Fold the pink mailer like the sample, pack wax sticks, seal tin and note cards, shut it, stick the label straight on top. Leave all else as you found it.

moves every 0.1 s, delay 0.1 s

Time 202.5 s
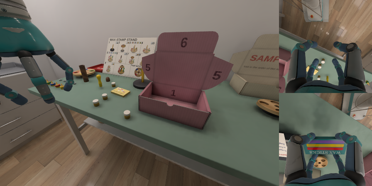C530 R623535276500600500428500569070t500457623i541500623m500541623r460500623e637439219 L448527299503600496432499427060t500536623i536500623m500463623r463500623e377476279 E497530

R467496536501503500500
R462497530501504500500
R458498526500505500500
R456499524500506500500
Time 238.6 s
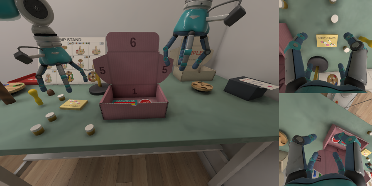C530 R533519328495600500405495532064t500461623i539500623m500539623r461500623e599480297 L429541338500600500423500436117t500565623i565500623m500435623r435500623e382482282 E497530

L500529499
L500520499
L501510499
hold
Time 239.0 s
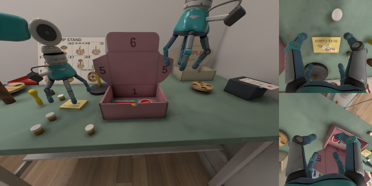C530 R533519328495600500405495532064t500461623i539500623m500539623r461500623e599480297 L428553338500600500423500436117t500565623i565500623m500435623r435500623e383489282 E497530

hold
hold
L500505499e500500500
L499513498
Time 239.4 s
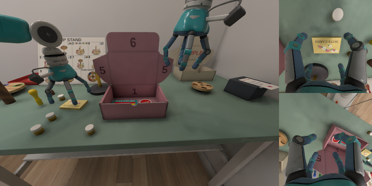C530 R533519328495600500405495532064t500461623i539500623m500539623r461500623e599480297 L429553339500600500423500437117t500565623i565500623m500435623r435500623e384489282 E497530

R500498499 L499516498
L499516498
L500509498
hold
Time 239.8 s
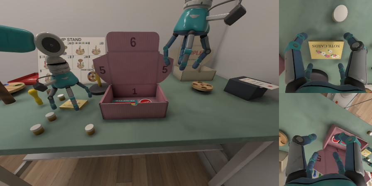C530 R533519328495600500405495532064t500461623i539500623m500539623r461500623e599480297 L428560338500600500423500436117t500565623i565500623m500435623r435500623e384492282 E497530

hold
hold
L500500499
L500502499
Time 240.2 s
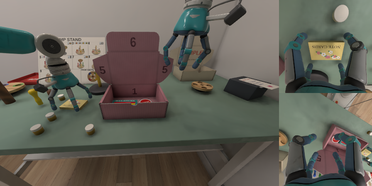C530 R533519328495600500405495532064t500461623i539500623m500539623r461500623e599480297 L428560338500600500423500436117t500565623i565500623m500435623r435500623e384492282 E497530

L500504499
L500504499
L500504499
L500504499
